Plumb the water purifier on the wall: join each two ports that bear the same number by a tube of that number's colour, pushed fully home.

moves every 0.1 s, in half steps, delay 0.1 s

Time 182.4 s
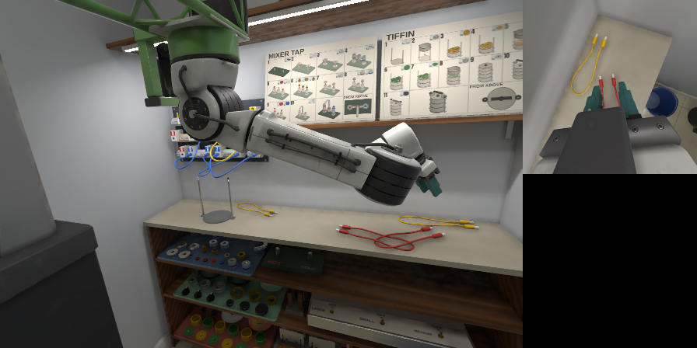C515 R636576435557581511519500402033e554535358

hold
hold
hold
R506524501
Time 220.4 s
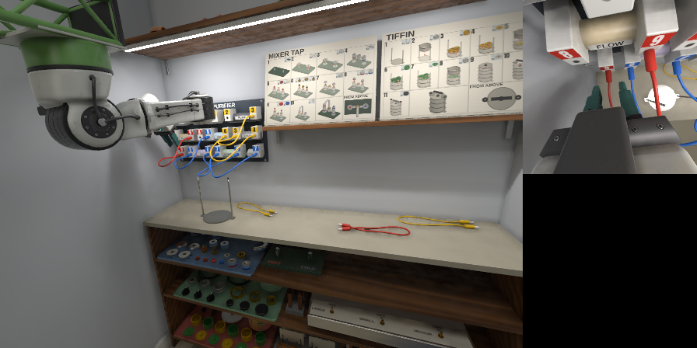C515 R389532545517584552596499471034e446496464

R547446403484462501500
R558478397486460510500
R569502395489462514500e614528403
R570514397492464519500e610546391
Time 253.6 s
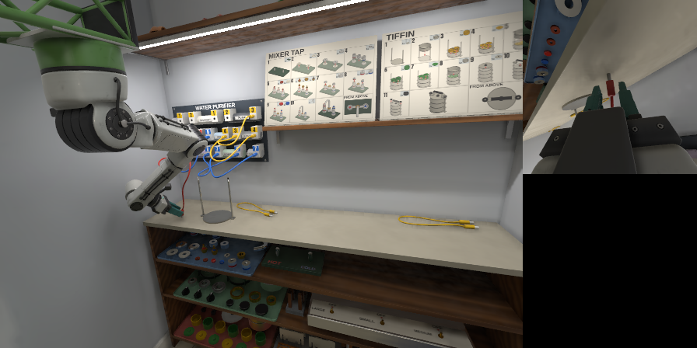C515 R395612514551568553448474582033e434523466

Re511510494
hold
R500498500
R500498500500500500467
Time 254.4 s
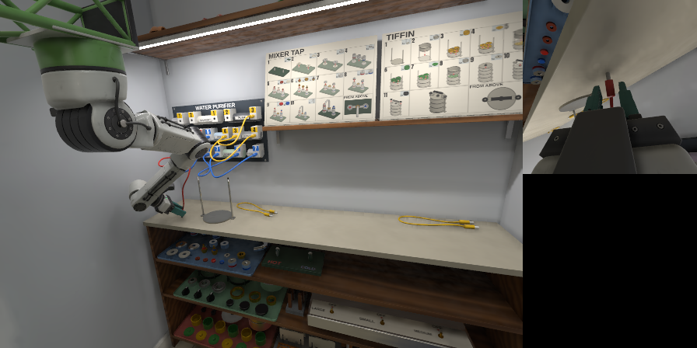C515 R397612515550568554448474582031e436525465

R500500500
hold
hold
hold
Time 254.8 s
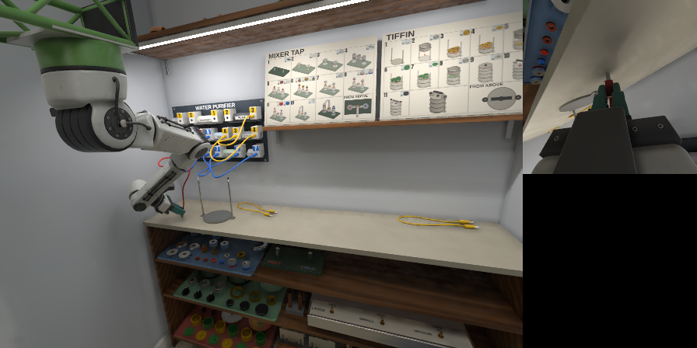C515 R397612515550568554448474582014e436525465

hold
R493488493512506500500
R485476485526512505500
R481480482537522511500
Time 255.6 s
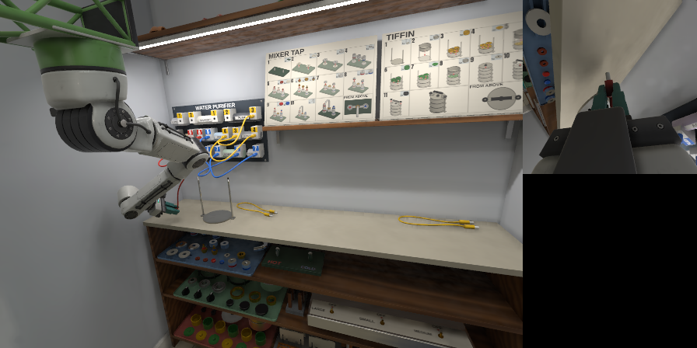C515 R391607511554556563480436574014e434536463

R464464499526530548500
R460452498519528552500
R455442500514524554500
R453434499510522555500e524506490
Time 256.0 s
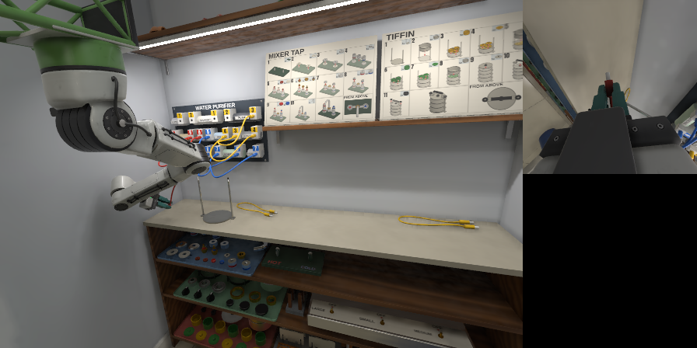C515 R383599511547564561517426565014e436539460

R451424499509522559500e522506490
R451416499507522558500e520506490
R453410499507520558500e516508491
R455400500507520558500e512508492
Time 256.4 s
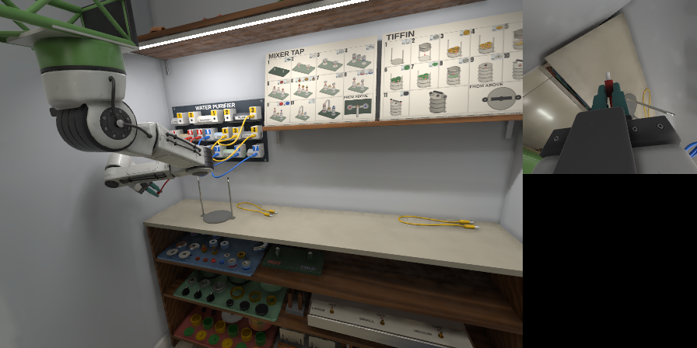C515 R372580511523577559561441553014e442541458

R461392501508522556500e503508494
R468384508510526555500e496504499
R478382518510530553500e489496506
R494382533509536549500e486488512
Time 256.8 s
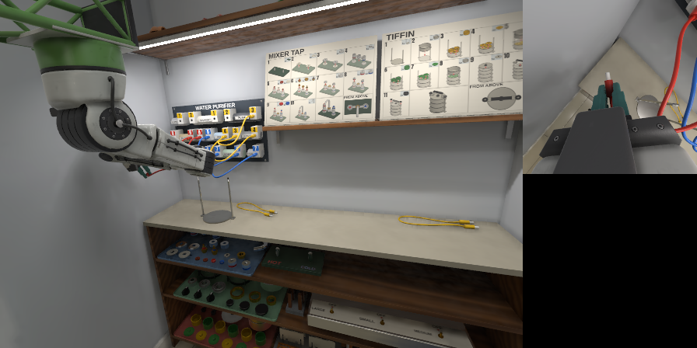C515 R365559512503579561586466539014e442542457

R511388551508542544500e483480515
R524404570506546542500e481478517
R531422581503548539500e480472519
R536440590501548537500e478472518
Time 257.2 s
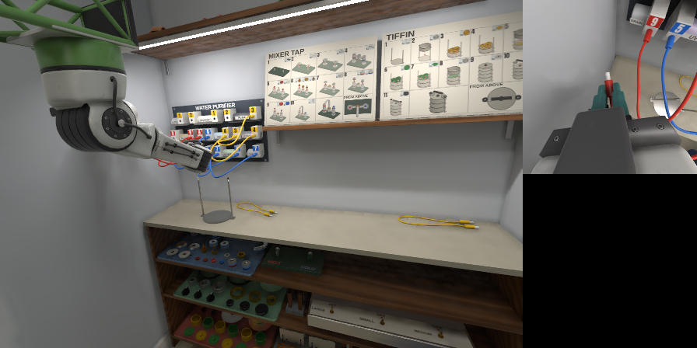C515 R369535526498577564600500504014e437536461

R537454595501548537500e477476516
R537472596502544535500e475482514
R535484594500540531500e477480512
R529496575500526520500e484480511
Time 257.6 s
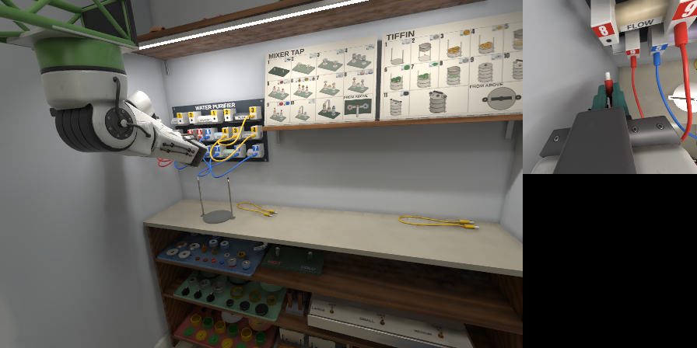C515 R376529544499577564594523475014e433533464

R519502548502512511500
R510504524502504502500
R502502509
hold
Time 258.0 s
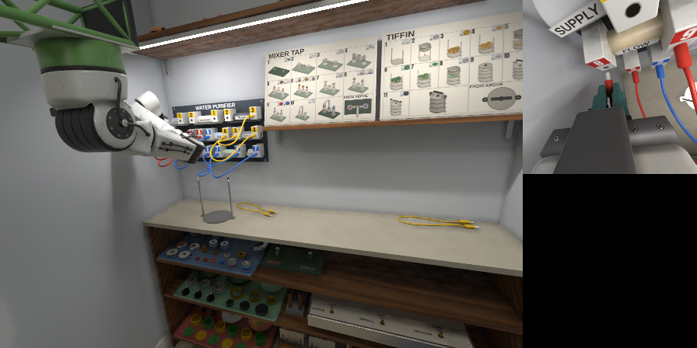C515 R379529554499577564589529466014e430530465

hold
hold
hold
hold
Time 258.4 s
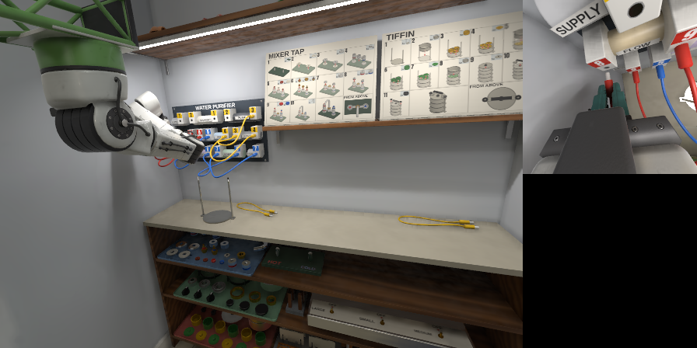C515 R379529554499577564589529466014e430530465

R504498503
R507496507
R508496514
R507498518
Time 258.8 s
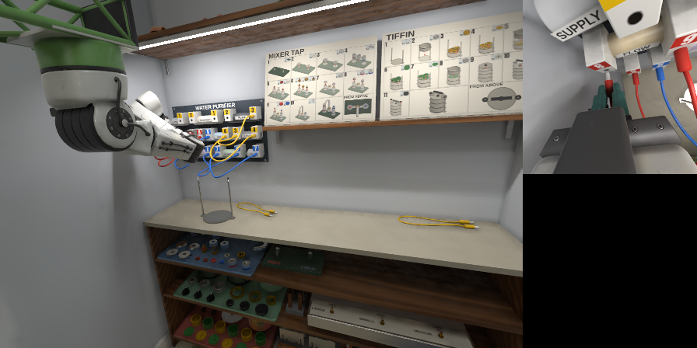C515 R380528555499577564589529466014e430529466

R509500518
R510500520
R514500525
R519500528500502502500
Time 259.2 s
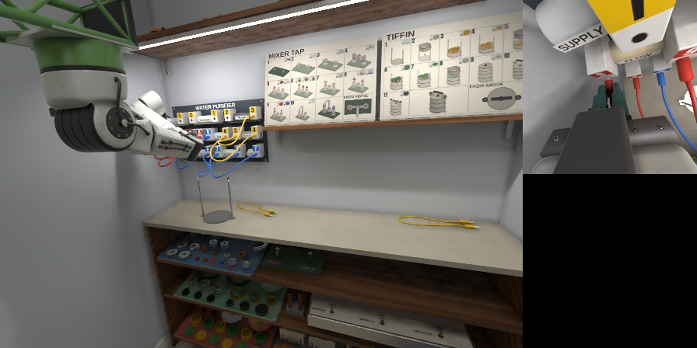C515 R381528558499578563590529466014e429527466

R523500531
R524500533
R524500533506502499500
R521500528
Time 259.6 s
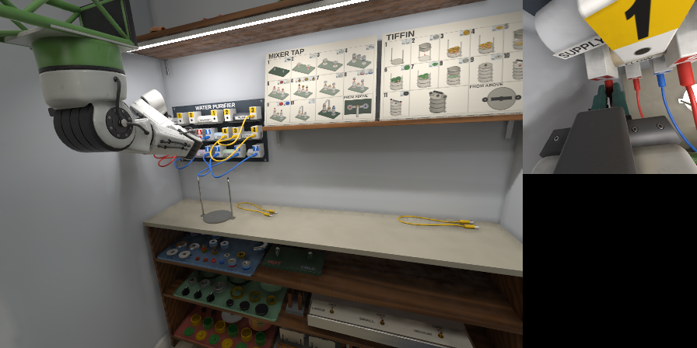C515 R381528559497580560590529466014e429526467

R511500518509504498500
R502502509511504496500
R501500504
R503500505506502499500
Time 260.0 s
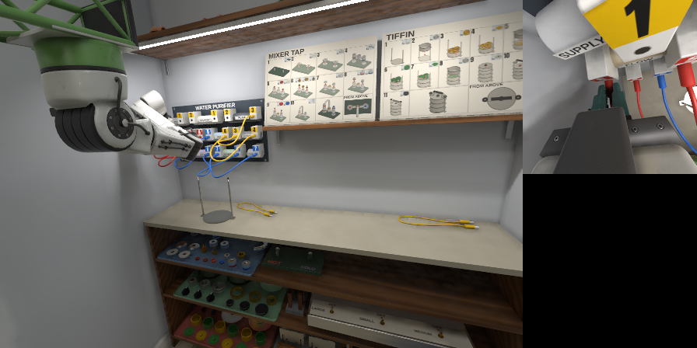C515 R381528559499578563590529466014e429527466

hold
hold
R500500500500500500500
hold
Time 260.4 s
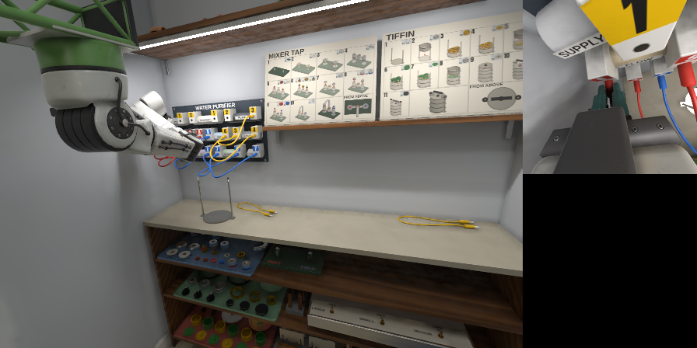C515 R381529559499577563590529466014e429527466

hold
hold
R498500500500500500510
R498500500500500500507
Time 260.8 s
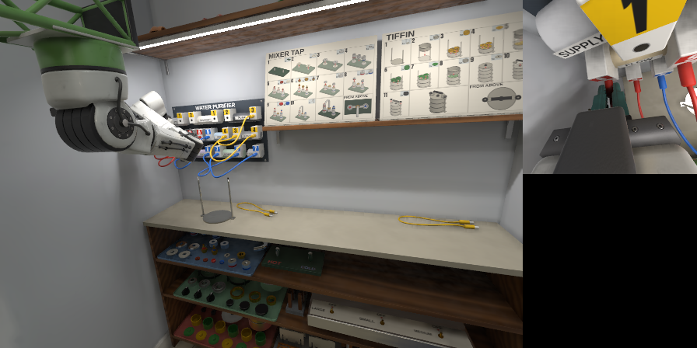C515 R381529559499577564590529466014e429527466

hold
hold
hold
hold
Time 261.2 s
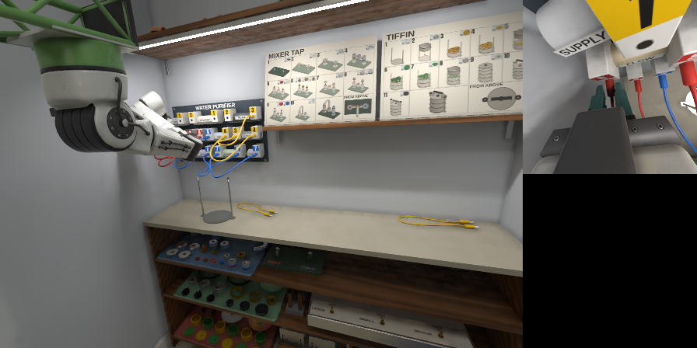C515 R381529559499577563590529466021e429528466

R502490490500500500512
R504470470500500498500
R511454443499504496500
R526448415496510489500
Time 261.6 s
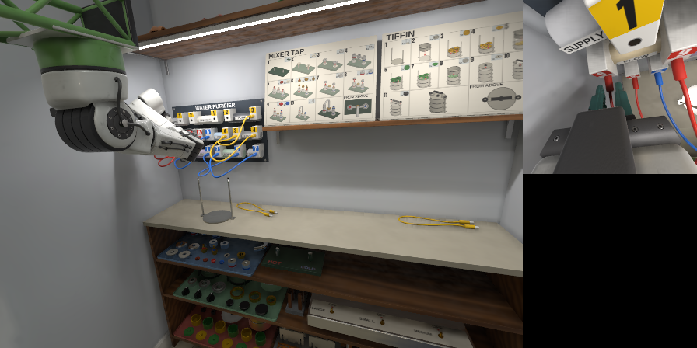C515 R381525555500577564590528466022e430527466

R542456398491518484500e535480496
R552472398489526484500e576434494
R562494400485532485500e615378483
R575518396482540486500e620358468
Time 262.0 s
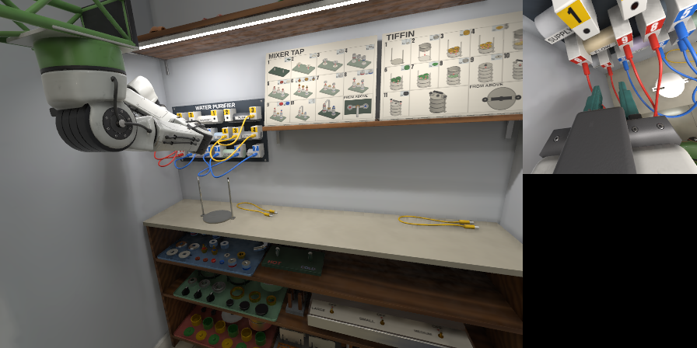C515 R390517535516580558586517452033e439521465

R584534392479544490500
R583544394479546494500e582402452
R580550397482546499500e571410448
R578554401485544503500e568416440
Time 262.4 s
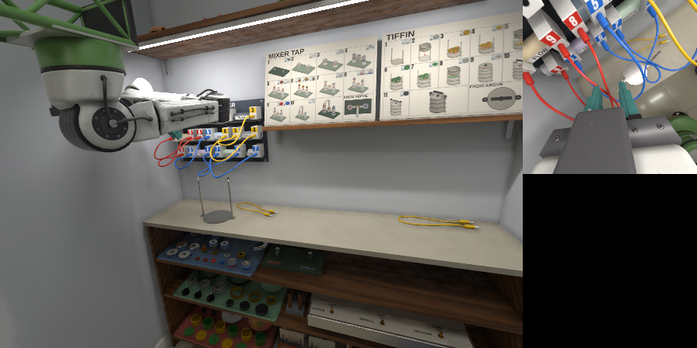C515 R410526510539584537565503424033e464492455

R577560405486542510500e564416431
R575566406487542514500e563426424
R572568410490540519500e562446420
R571570416496538524500e571486414
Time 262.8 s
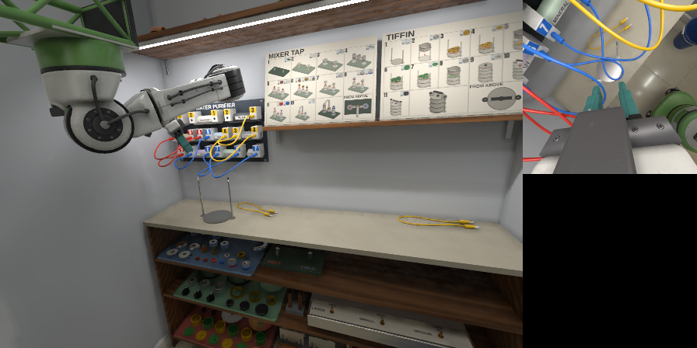C515 R426539491539590518539501408033e478477440

R568572419499534528500e581528405
R565574427502530531500e589576395
R566576433508528534500e587600374
R566578441513526541500
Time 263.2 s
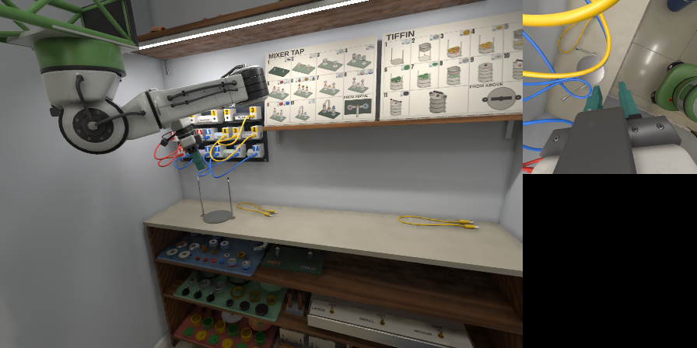C515 R441555475522597512515509402033e497490417

R569578448516524544500
R573578461519524548500
R578578476523524549500e504620316
R584576496525524550500e481610342
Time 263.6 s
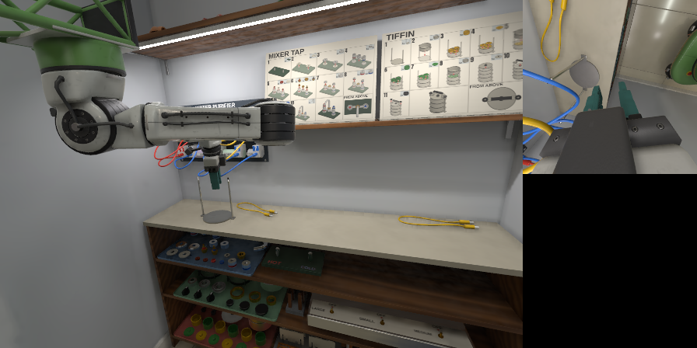C515 R456572467490596525492524403033e505515378

R587572514524524547500e470594389
R589566537517526540500e473576448
R587560555508528532500e483556505
R584554571499528526500e495536550
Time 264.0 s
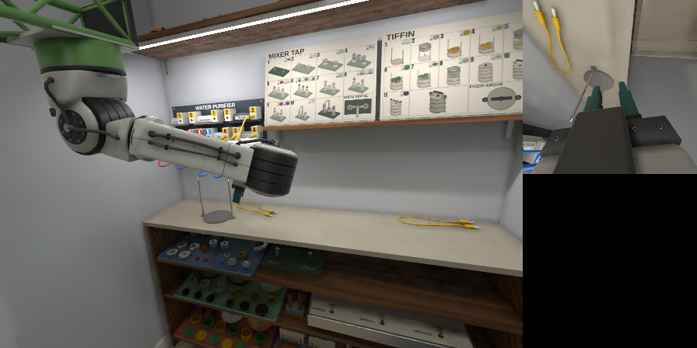C515 R472585473469587539469529410033e501530364

R581552580490528519500e502518584
R575550587481528513500e504504609
R567550588474528509500e499496626
R557552584473526505500e491492635
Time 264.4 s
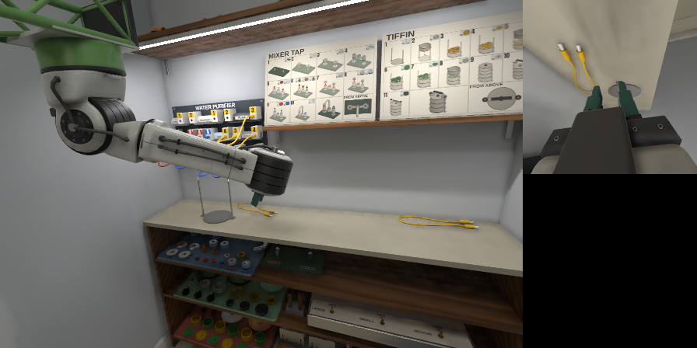C515 R489597490465586538447515417033e500535380

R545550574473522503500
R527544550480516500500
R511532527488510500500
R502514513
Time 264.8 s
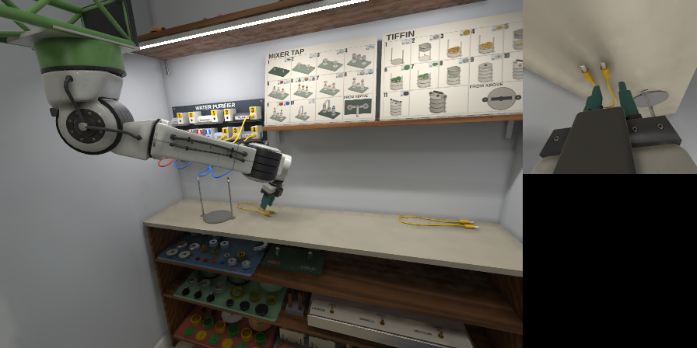C515 R497608503467590528435500424033e496534404

R499502506
hold
hold
hold
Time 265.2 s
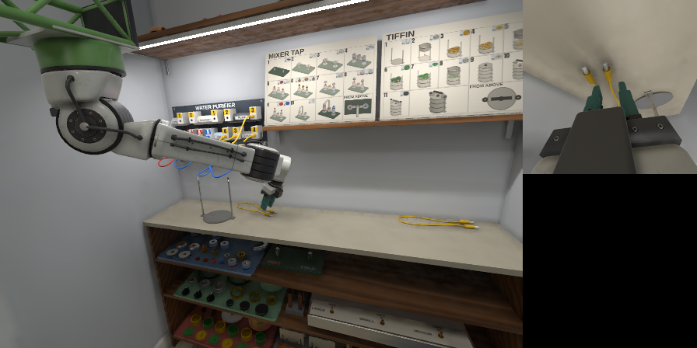C515 R497609504468591527435500424033e495535407

hold
hold
R500516500
R498534502500498500500
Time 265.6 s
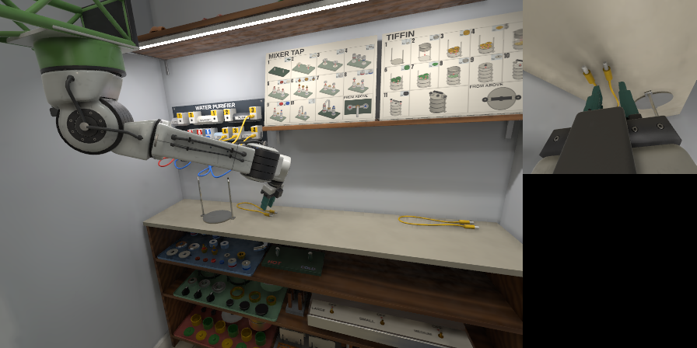C515 R497609504468591527435500424033e495535407

R497540504
R498532502
R498522502
R500514500
